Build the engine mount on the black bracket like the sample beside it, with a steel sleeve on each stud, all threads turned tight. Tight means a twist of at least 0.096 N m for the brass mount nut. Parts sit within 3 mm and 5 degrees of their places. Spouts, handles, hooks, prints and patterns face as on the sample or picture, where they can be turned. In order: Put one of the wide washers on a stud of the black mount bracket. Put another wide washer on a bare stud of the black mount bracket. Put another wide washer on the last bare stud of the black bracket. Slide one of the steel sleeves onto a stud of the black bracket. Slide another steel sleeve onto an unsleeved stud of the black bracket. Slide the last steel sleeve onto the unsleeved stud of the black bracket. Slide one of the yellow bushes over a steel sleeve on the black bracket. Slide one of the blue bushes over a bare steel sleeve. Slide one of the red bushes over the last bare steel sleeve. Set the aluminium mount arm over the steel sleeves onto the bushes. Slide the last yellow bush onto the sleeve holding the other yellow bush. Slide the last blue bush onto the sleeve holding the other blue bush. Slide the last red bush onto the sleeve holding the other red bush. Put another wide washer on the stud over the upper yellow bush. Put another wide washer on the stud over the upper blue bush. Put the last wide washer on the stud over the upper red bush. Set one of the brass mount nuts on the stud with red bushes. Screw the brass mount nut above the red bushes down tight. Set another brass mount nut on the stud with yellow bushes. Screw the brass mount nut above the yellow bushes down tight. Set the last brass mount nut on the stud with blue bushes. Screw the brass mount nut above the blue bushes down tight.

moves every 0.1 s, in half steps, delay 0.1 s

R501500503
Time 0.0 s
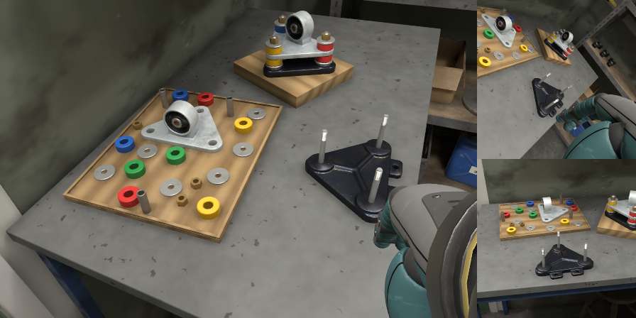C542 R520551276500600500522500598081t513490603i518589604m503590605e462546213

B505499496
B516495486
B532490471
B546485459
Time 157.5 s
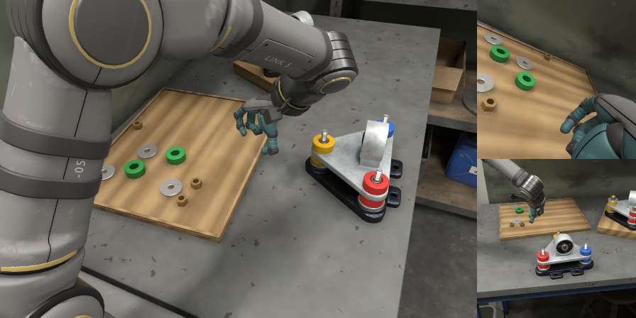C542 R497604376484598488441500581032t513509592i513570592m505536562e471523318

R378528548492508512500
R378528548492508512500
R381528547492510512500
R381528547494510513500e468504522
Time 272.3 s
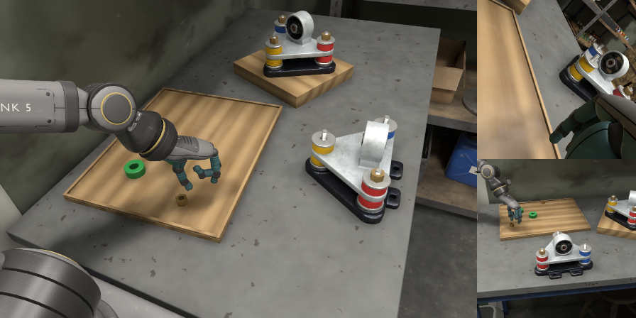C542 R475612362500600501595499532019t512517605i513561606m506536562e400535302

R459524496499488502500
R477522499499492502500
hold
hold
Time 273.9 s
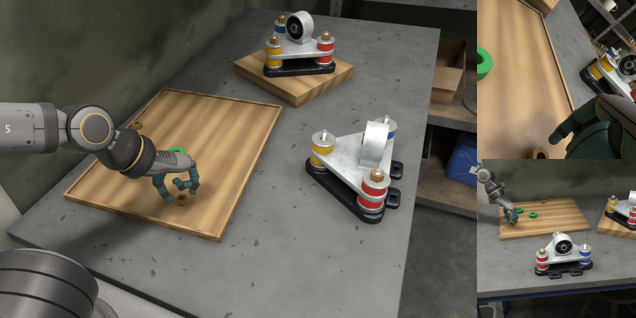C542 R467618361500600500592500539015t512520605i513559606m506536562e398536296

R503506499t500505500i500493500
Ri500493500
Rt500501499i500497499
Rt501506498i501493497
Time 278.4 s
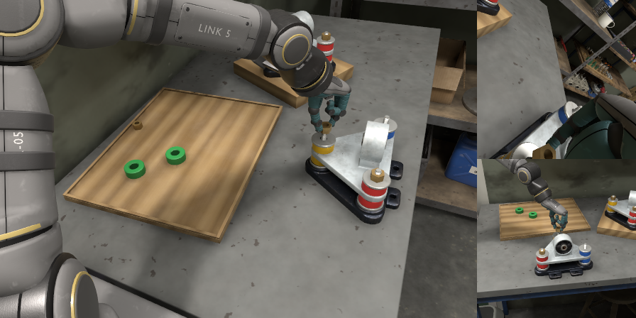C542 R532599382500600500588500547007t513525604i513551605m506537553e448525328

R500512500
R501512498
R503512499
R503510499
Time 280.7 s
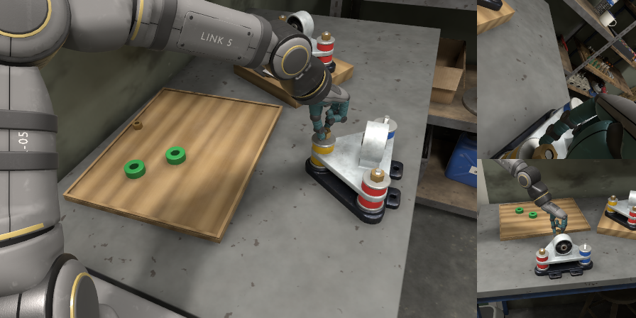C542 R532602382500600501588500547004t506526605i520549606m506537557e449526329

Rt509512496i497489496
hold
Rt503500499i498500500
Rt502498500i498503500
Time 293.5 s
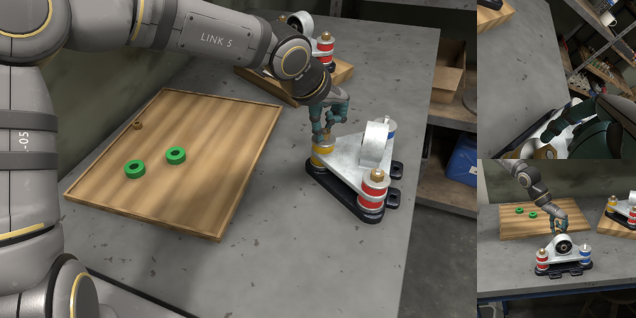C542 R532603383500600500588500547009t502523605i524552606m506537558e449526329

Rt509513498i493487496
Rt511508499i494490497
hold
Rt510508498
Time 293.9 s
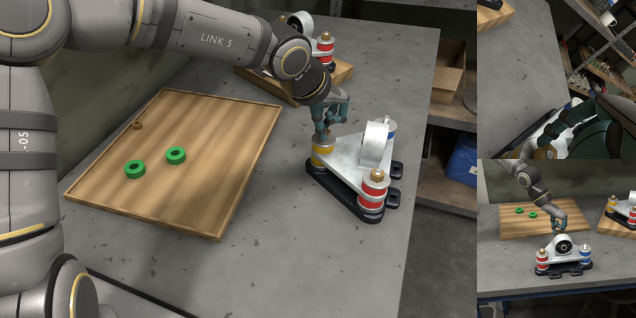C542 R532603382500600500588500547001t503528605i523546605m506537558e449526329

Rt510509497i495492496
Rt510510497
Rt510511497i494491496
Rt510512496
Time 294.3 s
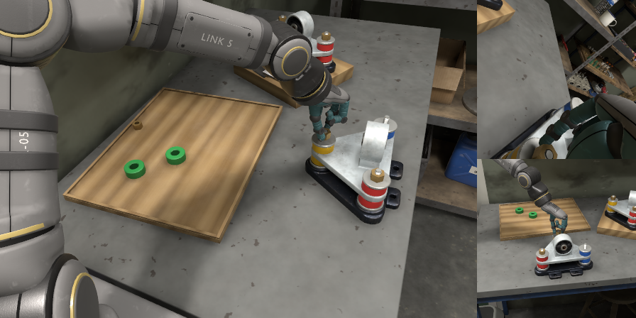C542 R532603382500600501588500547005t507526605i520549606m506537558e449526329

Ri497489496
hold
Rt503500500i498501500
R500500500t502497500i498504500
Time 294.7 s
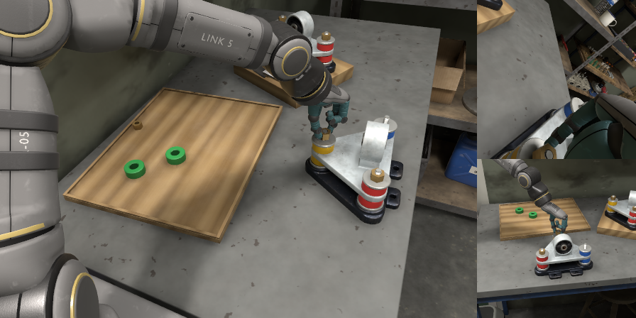C542 R533603382500600501588500547007t512524605i514550606m506537558e449526329

Rt502496500i499505500
Rt499497499i501504499
Rt493499499i506501499
Rt488503500i511498500
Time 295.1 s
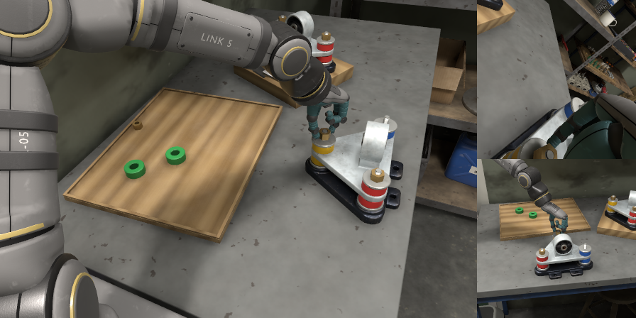C542 R532603383500600501588500547013t514521605i513555606m506537558e449526329

Rt487505500i512495500
Rt492507500i507493500
Rt501509500i500491499
Rt507512499i494488497
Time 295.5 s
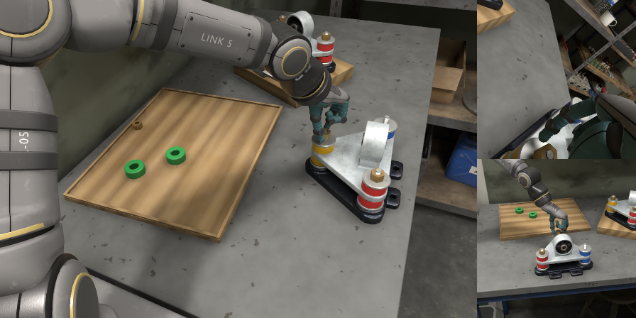C542 R532603382500600500588500547008t501524605i525551605m506537558e449526329

Rt510512498i493488496
Rt510508499i495492497
Rt511508499
Rt510508498i496492497
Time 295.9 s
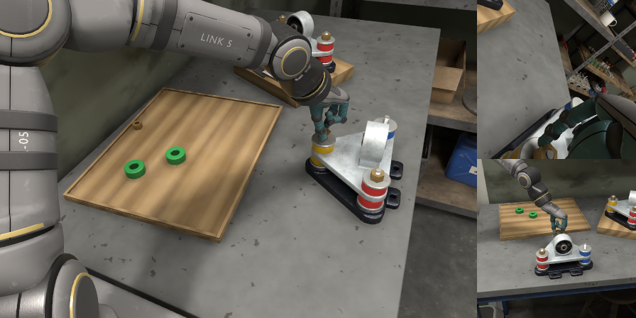C542 R532603382500600500588500547002t503528605i522547605m506537558e449526329

Rt510510497i495491496
Rt510510496
Rt510511496i496490496
Rt509512496i497489496
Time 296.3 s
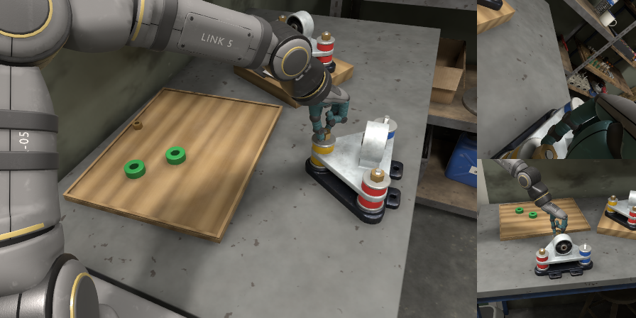C542 R532603382500600501588500547006t508525605i518550606m506537558e449526329

hold
Rt506514496
Rt502499500i499502500
Rt501496500i499505500
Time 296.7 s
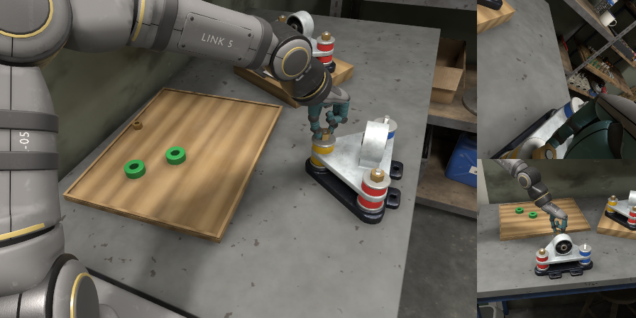C542 R533603382500600501588500547007t514524605i513551606m506537558e449526329

Rt500496499
Rt495497499i504503499
Rt489501500i509499500
Rt487505500i513496500
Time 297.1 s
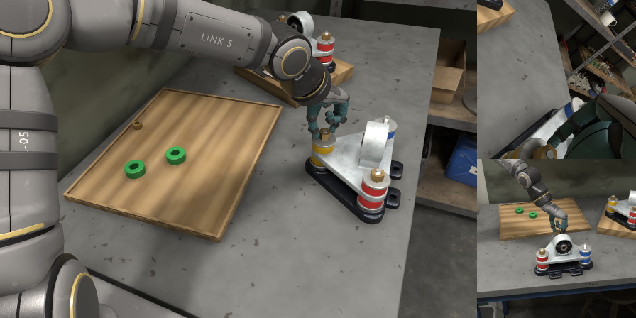C542 R532603383500600501588500547013t513521604i513555606m506537558e449526329

Rt490507500i510494500
Rt497508500i503492499
Rt505511499i496489497
Rt509512498i493487496
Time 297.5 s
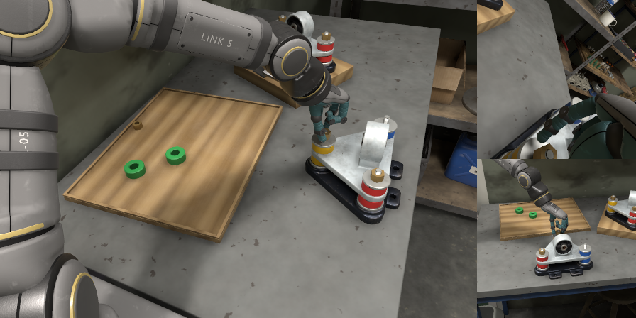C542 R532603382500600500588500547005t501526605i525550605m506537558e449526329

Rt511508499i495491497
hold
Ri495492497
Rt510509497i495492496
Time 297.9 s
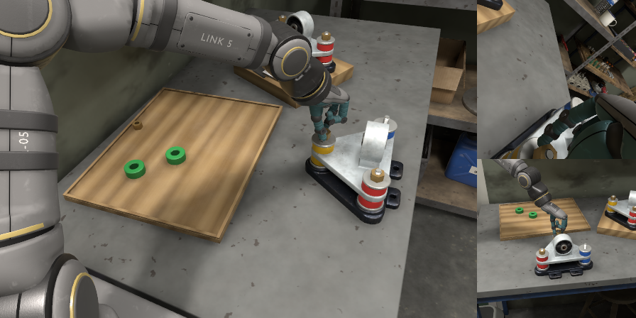C542 R532603382500600501588500547002t504528605i522547605m506537558e449526329

Rt510510497i495491496
Rt510511496i496490496
Rt509512496i496490496
Rt509513496
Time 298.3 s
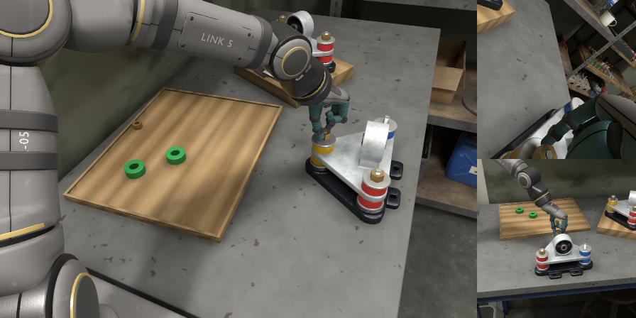C542 R532603382500600501588500547006t508525605i518549606m506537558e449526329

hold
Rt503500500i498501500
R500500500t502497500i499504500
Rt501496500i499505500
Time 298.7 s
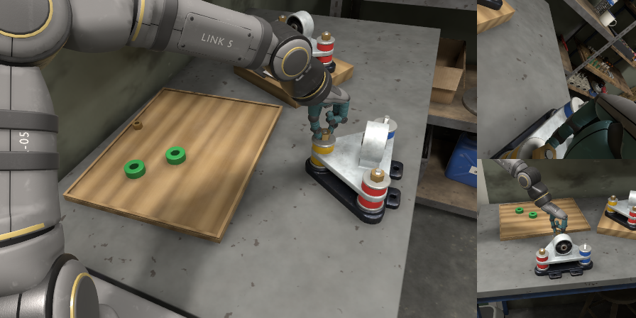C542 R533603382500600501588500547008t513524605i513551606m506537558e449526329

Rt498497499i502503499
Rt491499499i507501499
Rt487503500i511497500
Rt487506500i511495500
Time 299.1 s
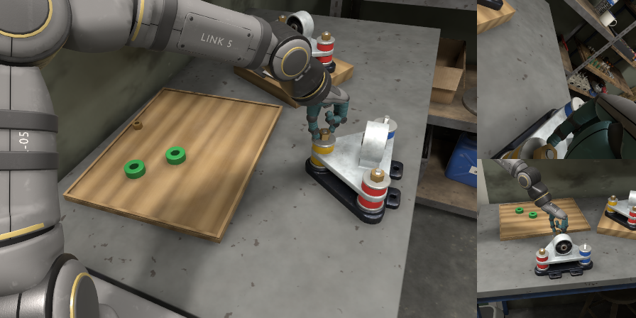C542 R532603382500600500588500547013t512521605i515555605m506537558e449526329

Rt494507500i506493500
Rt503510499i499490498
Rt509512498i494487497
Rt511509499
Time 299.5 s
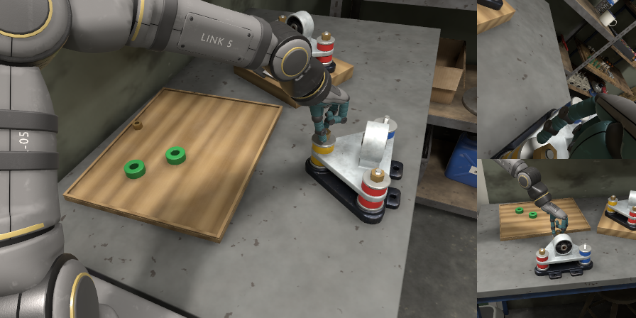C542 R532603382500600500588500547003t501527605i525548605m506537558e449526329

hold
Rt510508499i495492497
Rt510509498i495492496
Rt510509497i495491496
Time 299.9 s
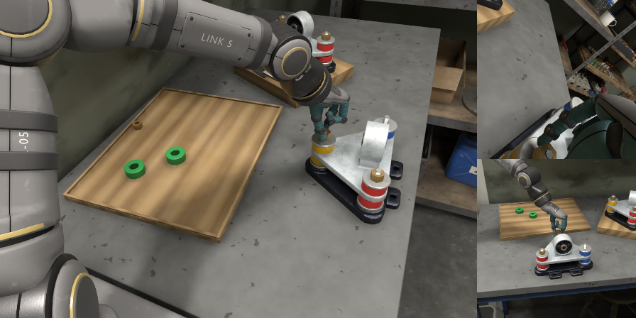C542 R532603382500600501588500547002t505528605i522547606m506537558e449526329

Rt510510496i495491495
Rt510511496
Rt509512496i496489496
hold
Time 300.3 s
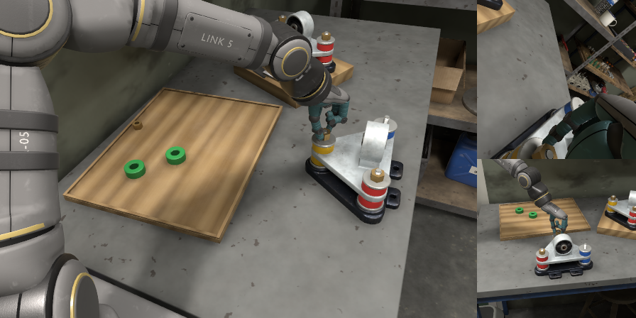C542 R532603382500600501588500547006t510525605i516550605m506537558e449526329

Rt503500499i498500500
Rt502498500i500502500
Rt501496500i499505500
Rt499497500i500504500
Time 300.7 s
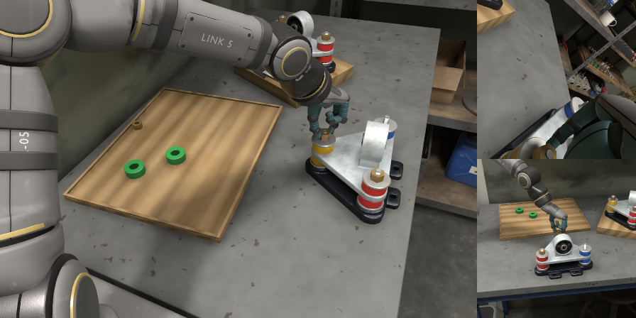C542 R532603382500600501588500547009t514523605i513552606m506537558e449526329

Rt494498500i505502500
Rt488502500i510498500
Rt487505500i513495500
Rt491507499i509493499
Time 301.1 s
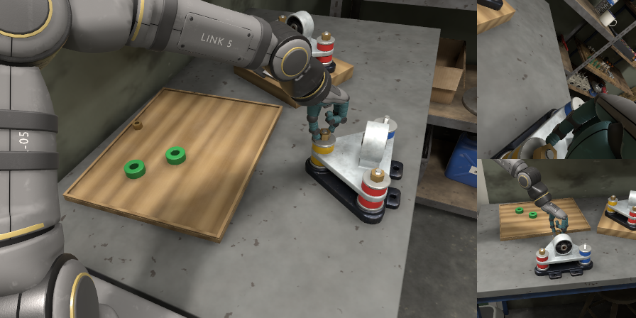C542 R532603382500600500588500547013t509521605i517555606m506537558e449526329

Rt499509499i502491498
Rt506511499i495488497
Rt510512498i493488496
Rt510508499i494492497
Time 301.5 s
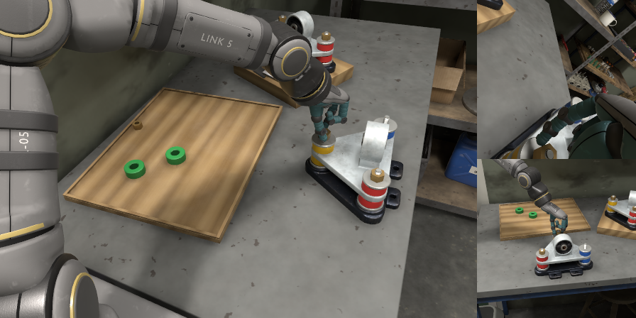C542 R532603382500600500588500547001t502529604i524546605m506537558e449526329

Rt510507499
Rt510508499
Rt510509497i496491496
Rt510510497
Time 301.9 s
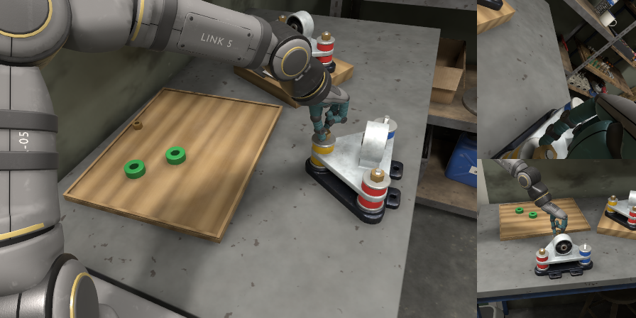C542 R532603382500600501588500547003t505527605i521548605m506537558e449526329

Rt510511496i495490496
Rt510512496
Ri497489496
Rt507513496
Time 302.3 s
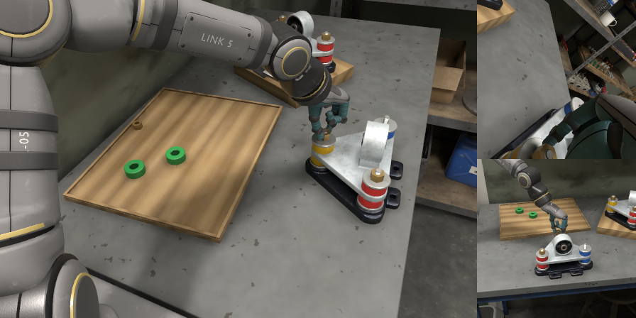C542 R532603382500600501588500547007t510525605i516550606m506537558e449526329

R500502500t502499500i498502500
Rt502496500i499505500
Rt501496500i499505500
Rt497497500i503503500
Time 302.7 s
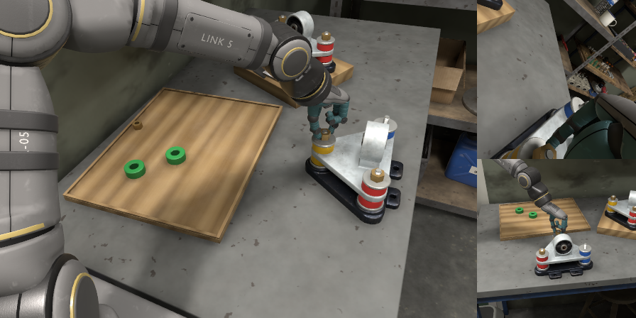C542 R532603382500600501588500547010t513523605i513553606m506537558e449526329

Rt490500500i508500500
Rt487504500i512496500
Rt488506499i511494499
Rt496508499i505492499
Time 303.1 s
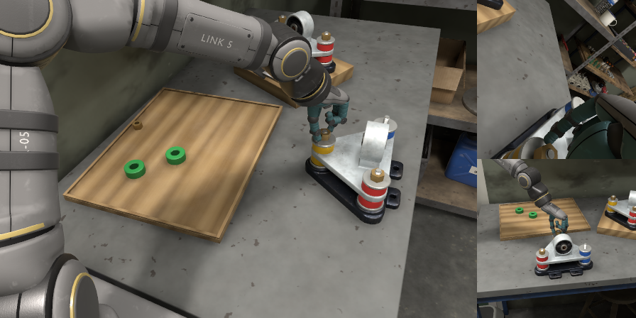C542 R532603382500600500588500547012t506521605i520555606m506537558e449526329

Rt504511499i497490498
Rt509513499i493487497
Rt511508499i494490497
Ri495492497
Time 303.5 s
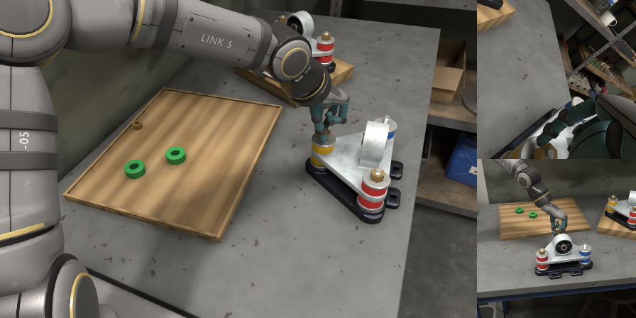C542 R532603382500600500588500547000t502529604i523546605m506537558e449526329

hold
Rt510509498i495492496
Rt510510497
Rt510511496i495490495
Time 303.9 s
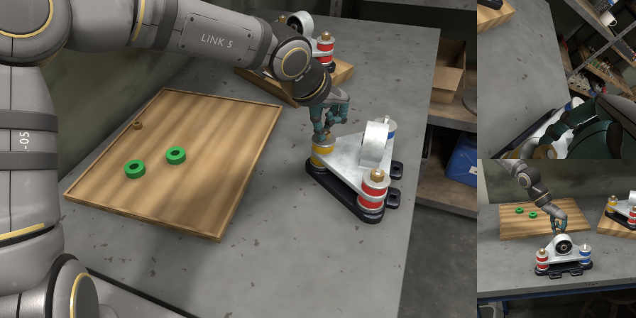C542 R532603382500600501588500547004t505527605i521548606m506537558e449526329

Rt509512496
Rt509512496i497489496
Rt507513496
Rt503500499i498501500
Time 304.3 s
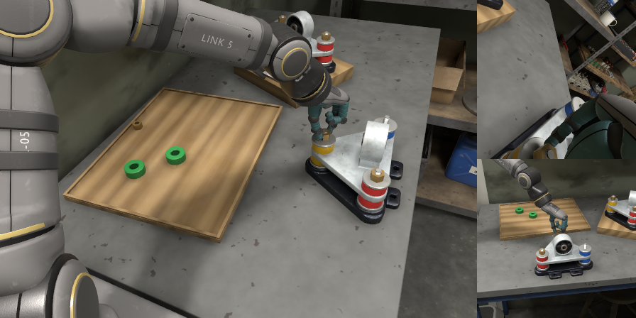C542 R532603382500600500588500547007t511525605i515551605m506537558e449526329

Rt502497500i499503500
Rt501495500i499505500
Rt498497500i501503500
Rt492499500i506501500
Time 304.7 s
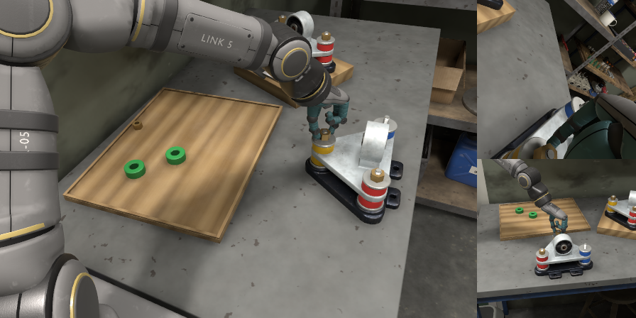C542 R532603382500600501588500547011t514522605i513554606m506537558e449526329

Rt488503500i511497500
Rt487506500i512495500
Rt493507499i507493499
Rt501509499i500491498
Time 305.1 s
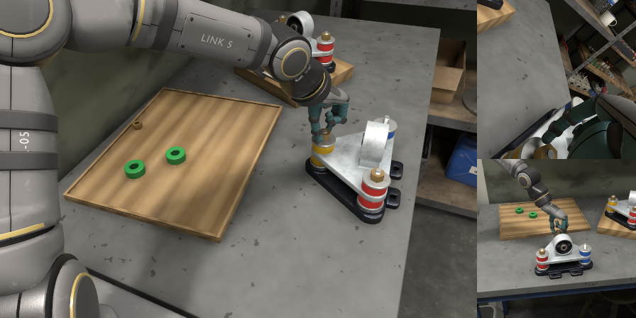C542 R532603382500600500588500547010t503523605i522553606m506537558e449526329

Rt508512499i495488497
Rt510512498i494488496
Rt510508499i495492497
Rt510507499
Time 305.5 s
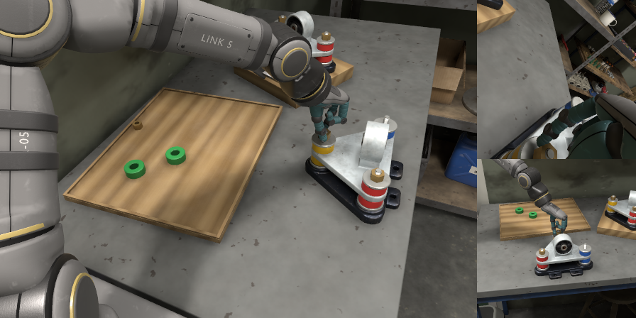C542 R532603382500600500588500547000t503529605i523546605m506537558e449526329

Rt511508498i495492496
Ri495491496
Rt511510497i495491496
Rt510511496i495490496
